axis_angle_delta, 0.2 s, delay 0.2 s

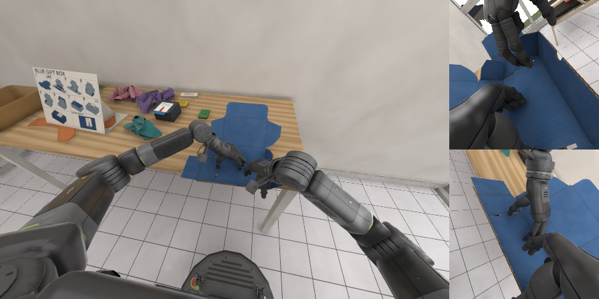R 384 -45 872, -4 -3 -100, 82 56 -5, 88, tips 15 -5 125, 23 98 126, 6 98 125, -10 41 66, -22 39 60. L 479 63 816, 0 -1 -100, -13 99 -1, 79, tips 14 1 125, 21 -92 126, 4 -93 125, -12 -95 122, -27 -94 107. Base. Head 10 45. Camera 98 14 1359, 66 12 -74, 17 -99 -1

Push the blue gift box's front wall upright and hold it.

right position: 3.4 0.0 -4.4; rotation: 0.47 -0.80 0.38 0.3; gripper: 8.8; thumb: 0.0 0.0 0.0; index: 0.0 0.0 0.0; middle: 0.0 0.0 0.0; ring: 0.0 0.0 0.0; little: 0.0 0.0 0.0
left position: -0.3 0.3 -1.6; rotation: 0.83 0.52 0.19 1.2; gripper: 6.4; thumb: 0.1 -0.6 0.0; index: 0.0 0.1 0.0; middle: 0.0 0.0 0.1; ring: 0.0 0.0 0.0; little: 0.0 -0.2 -0.1
base: 0.0 0.0 0.0
head: -0.1 -0.1
